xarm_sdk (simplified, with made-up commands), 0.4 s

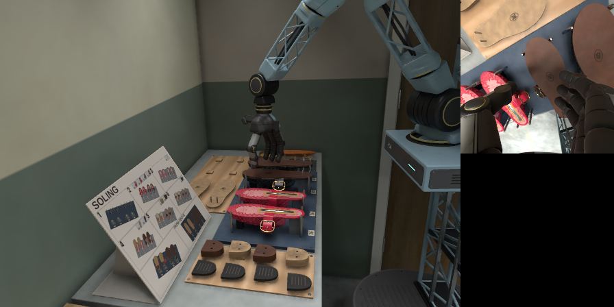R 619 -83 142, 3 8 -100, -61 -79 -8, 78, tips 0 -52 175, 30 50 178, 0 50 178, -30 49 178. Camera 593 1146 604, 12 -94 -33, -99 -10 -6
arm.set_servo_cartesian([619.3, -83.1, 142.1, -175.6, 1.4, -37.7])
arm.set_gripper_position(436)
arm.move_thumb(0.0, -51.7, 175.4)
arm.move_index(30.3, 50.0, 178.0)
arm.move_middle(0.0, 49.7, 177.8)
arm.move_ring(-30.3, 49.5, 177.7)

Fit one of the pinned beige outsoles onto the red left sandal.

arm.set_servo_cartesian([671.5, -68.5, 134.9, -177.0, 1.6, -55.3])
arm.set_gripper_position(440)
arm.move_thumb(0.0, -52.9, 175.4)
arm.move_index(30.3, 50.5, 178.0)
arm.move_middle(0.0, 49.8, 177.8)
arm.move_ring(-30.3, 49.8, 177.7)
